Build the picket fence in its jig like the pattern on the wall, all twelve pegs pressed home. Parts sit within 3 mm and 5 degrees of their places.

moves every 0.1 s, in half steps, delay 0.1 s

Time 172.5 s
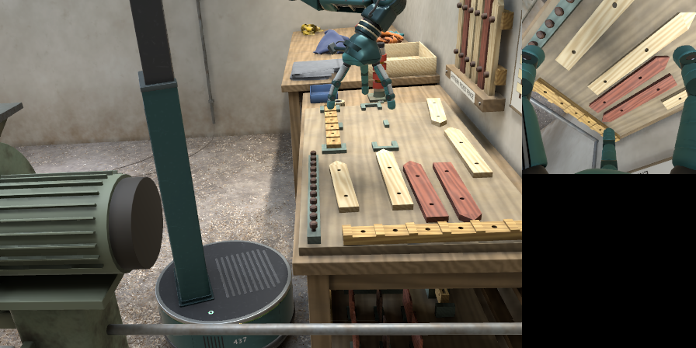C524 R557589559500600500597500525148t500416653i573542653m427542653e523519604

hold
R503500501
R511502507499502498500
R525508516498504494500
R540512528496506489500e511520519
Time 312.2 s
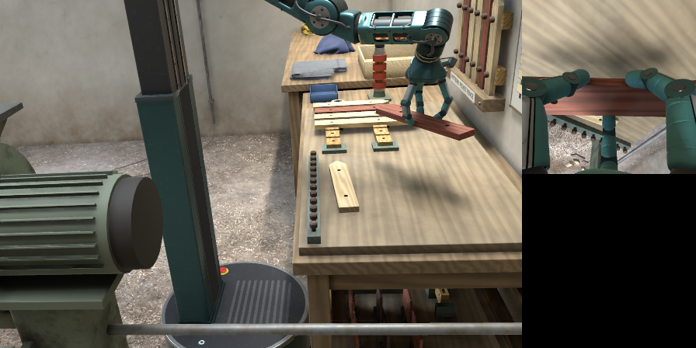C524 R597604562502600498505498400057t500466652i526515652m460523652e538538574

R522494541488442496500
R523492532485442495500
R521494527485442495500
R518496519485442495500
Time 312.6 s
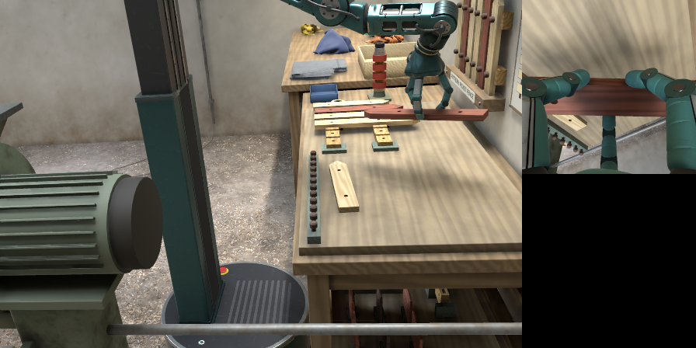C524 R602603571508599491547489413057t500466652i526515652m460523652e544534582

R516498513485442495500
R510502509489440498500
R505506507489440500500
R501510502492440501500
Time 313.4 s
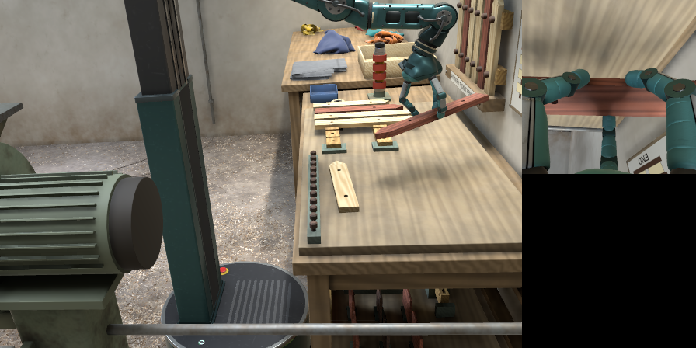C524 R604606574520598491596479484057t500466652i526515652m460523652e547532591

R479520506498440511500
R480520510499440513500
R479522512499440513500
R483520517499440513500
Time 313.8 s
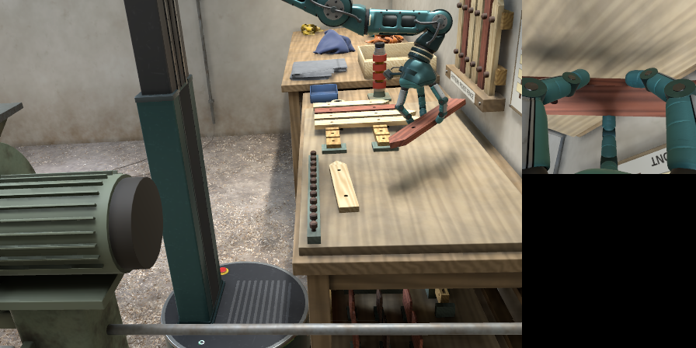C524 R600611575514599497595487528057t500466652i526515652m460523652e545536594

R484520525498440511500
R486518531497442510500
R486518537497440510500
R491516544498440507500
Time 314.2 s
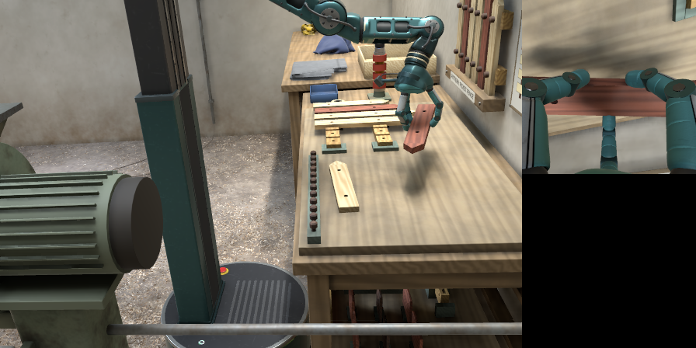C524 R596615580506600500574495567057t500466652i526515652m460523652e542543599

R491516550498440507500
R489514555498440505500
R486512561499440503500
R484510566501440502500
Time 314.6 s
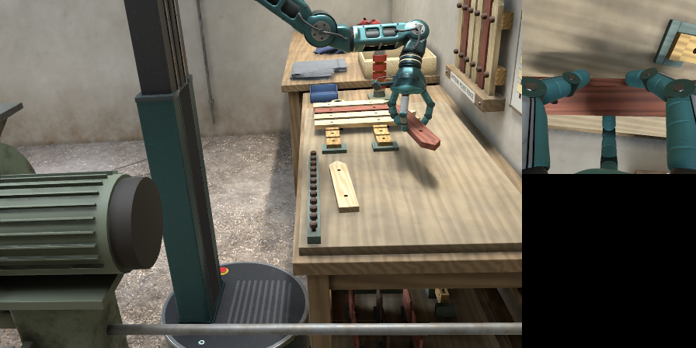C524 R594619591500600500538500593057t500466652i526515652m460523652e535552607

R482508571500440500500
R477506577502440499500
R472504579502438499500
R469504582502440499500
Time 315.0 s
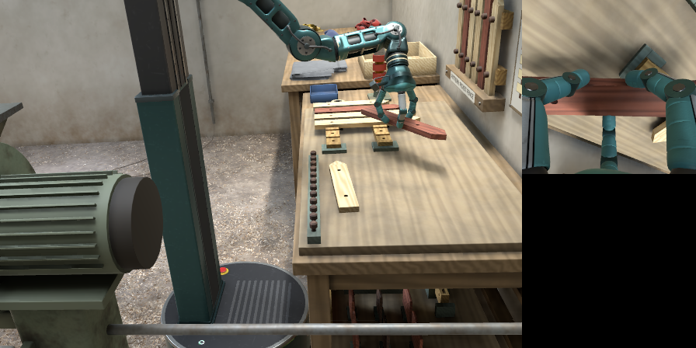C524 R590621606499600500493500600057t500466652i526515652m460523652e523562614

R464506586502440499500
R460512587502440499500
R458520588501440497500
R455534587499442498500
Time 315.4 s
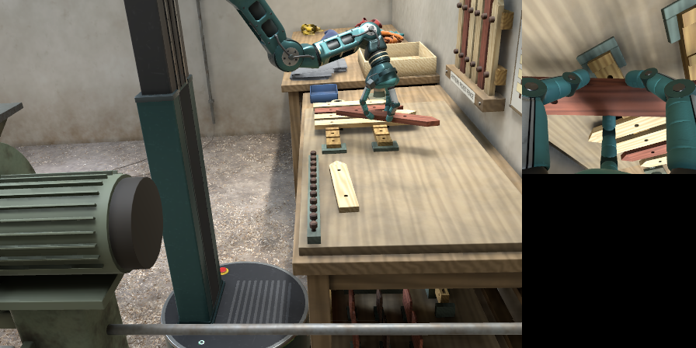C524 R582623624499600500450499586057t500466652i526515652m460523652e511570619

R453546581500446500500
R462548563500458500500
R472540540502472499500
R486522520503486501500
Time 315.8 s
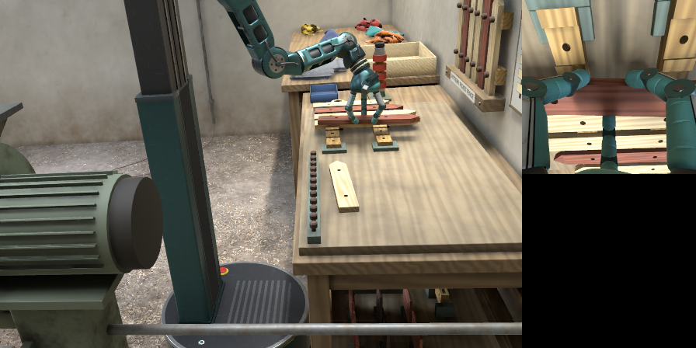C524 R573631641500600499420501560057t500466652i526515652m460523652e500574622

R496506506
hold
hold
R501510497514502497500
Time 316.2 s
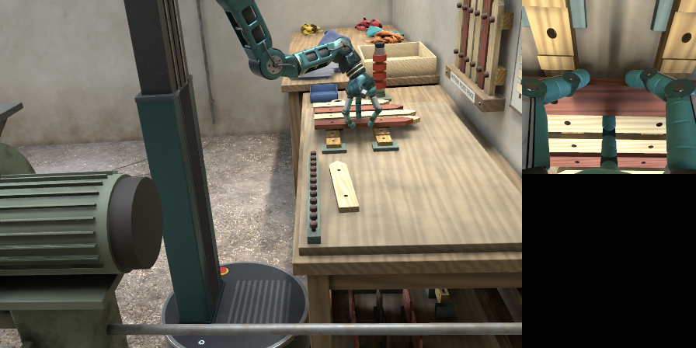C524 R571634644500600500417500555057t500466652i526515652m460523652e498574621

R501522497528502494500
R499524496524502495500
R499518496512500498500
R500510494
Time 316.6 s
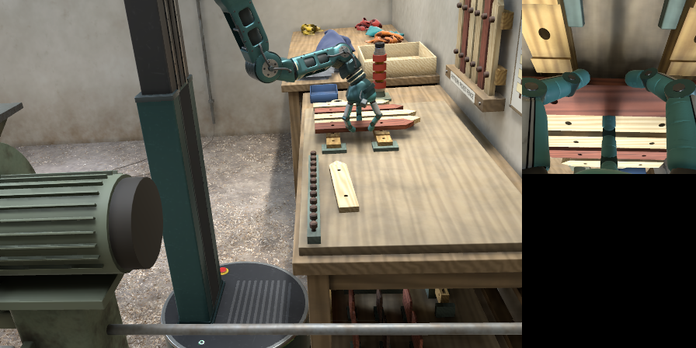C524 R571638644502599514417494556057t500466652i526515652m460523652e495576618

R500504494498500501500
R499500498490500502500
R501502502482500503500
R501502504481500501500
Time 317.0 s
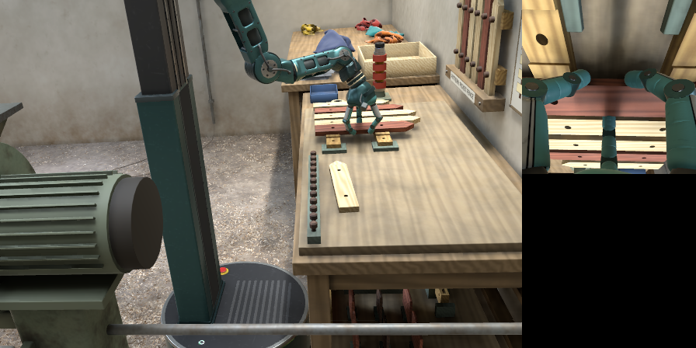C524 R571639643502599512417495555056t500467651i525515651m460523652e495576618

R501502504485500501500
R499500503492500501500
hold
hold
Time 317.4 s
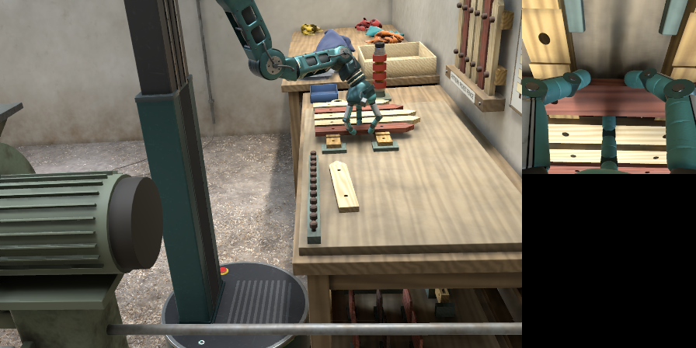C524 R571640643501600501417500556056t500467651i525515651m460523652e498575621

hold
R500500500t500501499i495497498m513492498
R501500502t500496500i503501500m508495499
Rt500489501i511506501m502499500
Rt500488501i514508501m501500500
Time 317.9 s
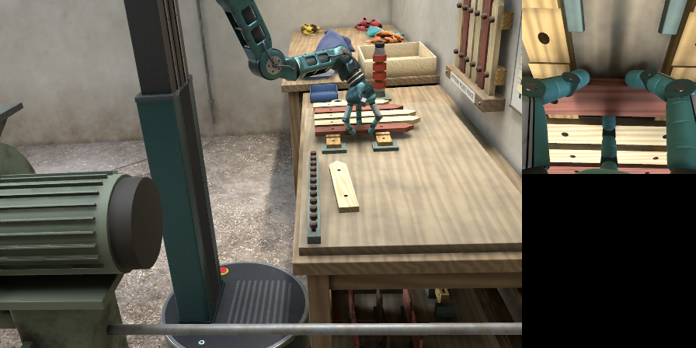C524 R571640644501600501417500556059t500465651i527516652m460523653e498575621

Rt500490501i513508501
Rt500496500i507504500
Ri502501500
hold
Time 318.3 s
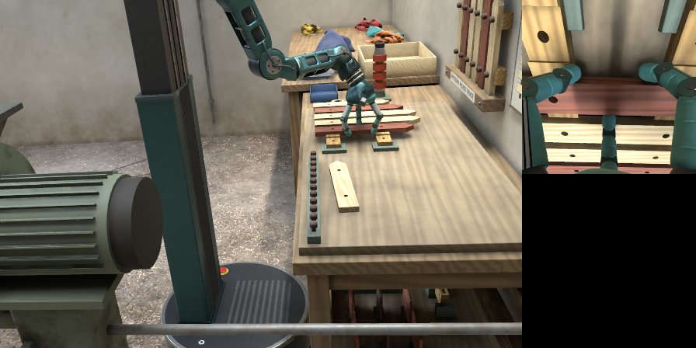C524 R571640644501600501417500556075t500455652i541523653m460523653e498575621

Rt500498501
Rt500497501
R500500500
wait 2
R503502501t500497500
Rt500496500
R501500502m502499499
R501500504
hold
R503494501
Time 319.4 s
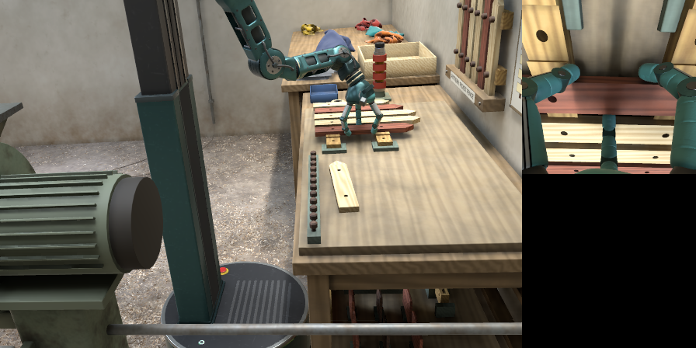C524 R571640644501600501417500556075t500454652i540523653m461523652e498574621

R503484501
R500472500t500499501m500500501
R500460500t500502500m499501501
R506456483498510501500t500499500i502501500m496502501
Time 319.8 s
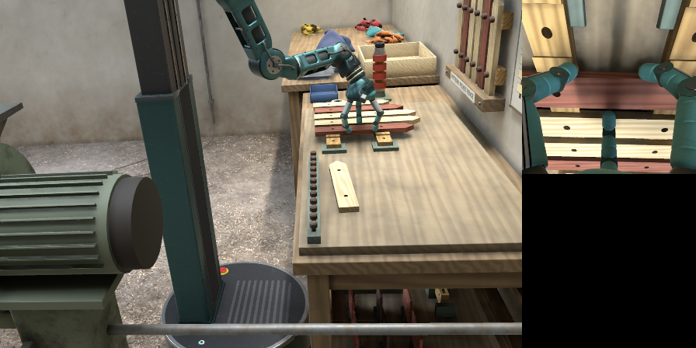C524 R571637644501600501417500556077t500451653i540523653m461522652e498575621

R522458451498526501500
R531466422499540503500i502501500
R535474404499550503500
R528486398498556501500
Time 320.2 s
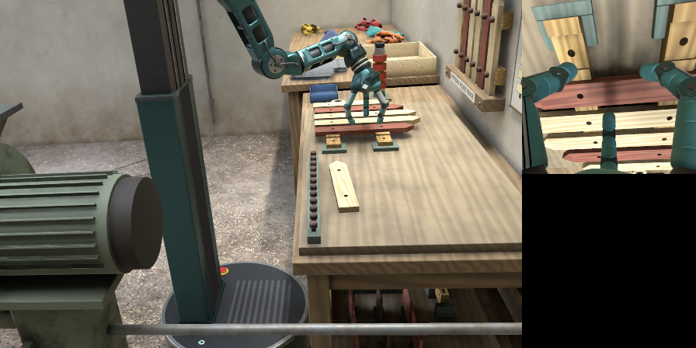C524 R575628635501600501428500569081t500451653i542524653m458524653e502574620

R520496399498560501500
R509502405498560501500
R505504411497558499500
R504506418499558498500
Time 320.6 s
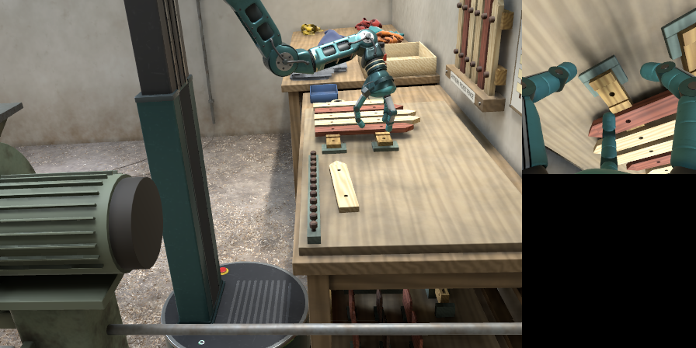C524 R580626613500600500464500593081t500451653i542524653m458524653e509571615

R504504426500558496500
R508502435504558492500
R512498446505558490500
R519494459508556486500
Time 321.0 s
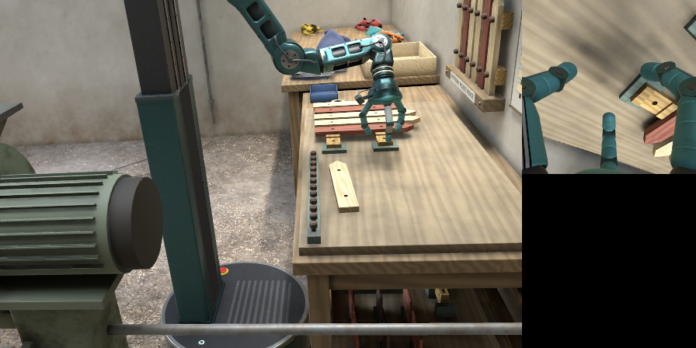C524 R581627597504600501507499600081t500451653i542524653m458524653e514569610

R526492467509554484500
R531492474511554483500
R535488480512554481500
R537486484514554480500
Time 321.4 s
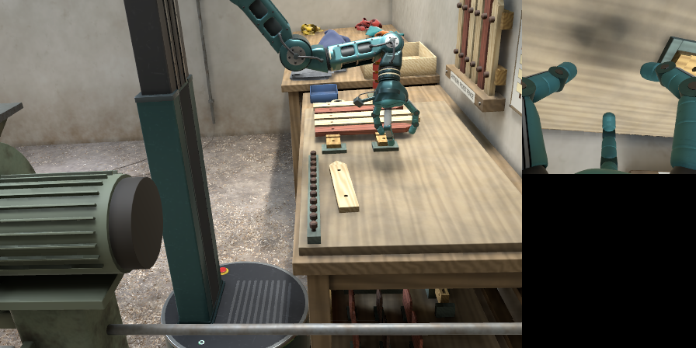C524 R587626590516599504546489588081t500451653i542524653m458524653e520565605

R536486489514552480500
R536486493514552480500
R533488498515554482500
R530488502516554481500
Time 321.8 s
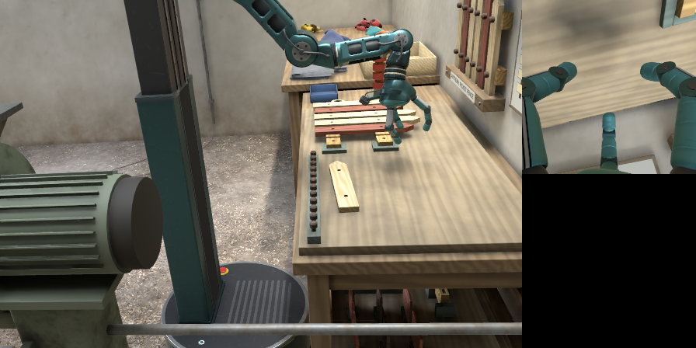C524 R595623587532595504574472562081t500451653i542524653m458524653e524562602

R527488505517554483500
R522492509517554487500
R519492512517556489500
R512494515518556491500
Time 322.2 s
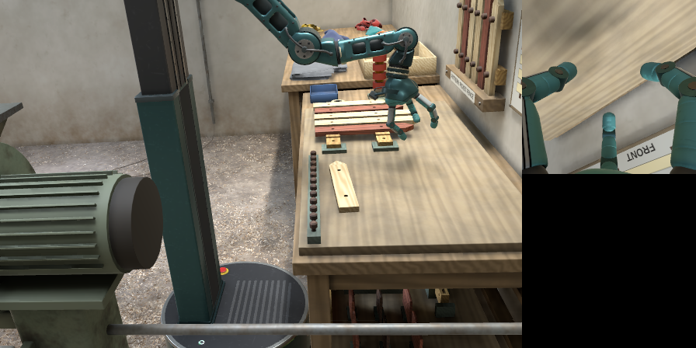C524 R601621588544590500587457524081t500451653i542524653m458524653e526561600

R506496517519554495500
R500502517519554499500
R494504517520556501500
R487504518520556503500
